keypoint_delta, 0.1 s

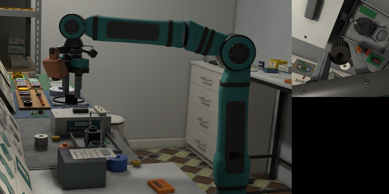R -233 303 1474, 1 100 0, 83 -1 -56, 41. Base. Camera 465, 1 20 98, 100 -6 0

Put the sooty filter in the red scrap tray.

R453500551521500510474501492
